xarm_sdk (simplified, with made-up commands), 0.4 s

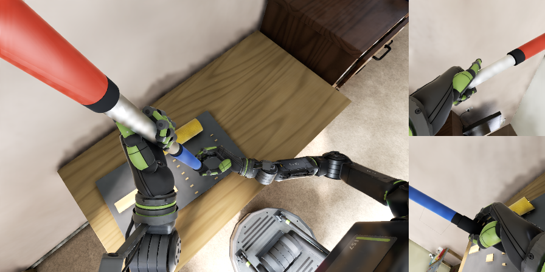R 532 109 980, 28 96 4, 95 -28 12, 27, tips 15 24 125, 21 66 125, 4 66 124, -12 65 121, -28 64 109. L 533 141 1410, 11 -89 45, -99 -15 -5, 0, tips 64 -96 79, 21 -32 69, 5 -31 59, -11 -30 52, -28 -39 66. Base. Camera 387 213 1668, 29 -25 -92, -66 -76 0
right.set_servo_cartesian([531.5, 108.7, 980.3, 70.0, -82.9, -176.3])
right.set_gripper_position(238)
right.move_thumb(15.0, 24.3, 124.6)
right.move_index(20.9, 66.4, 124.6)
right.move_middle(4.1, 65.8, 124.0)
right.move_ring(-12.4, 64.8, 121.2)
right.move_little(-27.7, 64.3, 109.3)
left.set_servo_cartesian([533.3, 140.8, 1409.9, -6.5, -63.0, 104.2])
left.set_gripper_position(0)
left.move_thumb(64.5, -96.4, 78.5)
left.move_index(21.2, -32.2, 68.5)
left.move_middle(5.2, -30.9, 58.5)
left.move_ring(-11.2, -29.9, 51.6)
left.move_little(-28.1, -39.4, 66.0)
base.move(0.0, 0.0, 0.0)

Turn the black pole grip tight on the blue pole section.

right.set_servo_cartesian([531.3, 108.7, 978.7, 67.4, -84.6, -165.8])
right.set_gripper_position(92)
right.move_thumb(19.1, 65.4, 106.6)
right.move_index(20.5, 48.1, 118.4)
right.move_middle(4.7, 58.6, 122.7)
right.move_ring(-12.5, 59.8, 120.2)
right.move_little(-27.6, 62.8, 109.1)
left.set_servo_cartesian([526.9, 140.4, 1412.6, -9.1, -62.7, 100.4])
left.move_thumb(64.6, -95.0, 79.9)
left.move_index(21.5, -33.0, 63.2)
left.move_middle(5.2, -34.8, 56.5)
left.move_ring(-11.5, -31.4, 48.8)
left.move_little(-28.6, -40.5, 62.5)
base.move(0.0, -0.2, 0.0)
